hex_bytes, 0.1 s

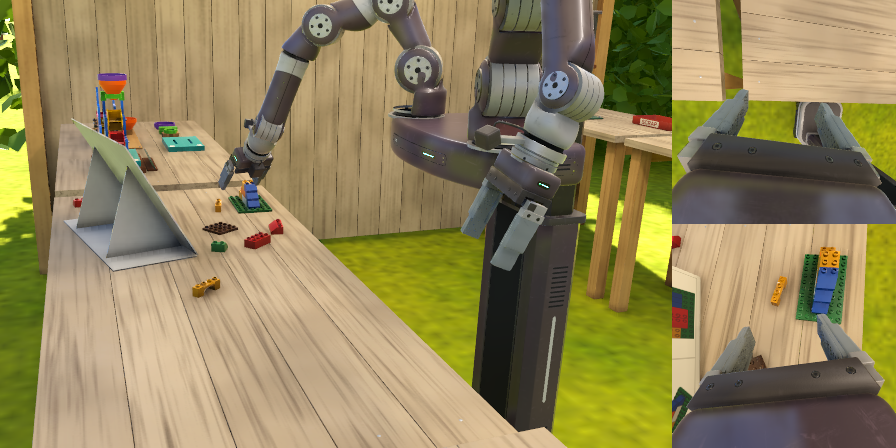R -242 438 1804, -39 74 55, 82 0 58, 88. L 216 300 912, -39 92 1, -22 -10 97, 94. Base. Camera 543, 1 29 96, 100 -3 0

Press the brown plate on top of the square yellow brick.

76573879086B808786108800800800800800800000800800800
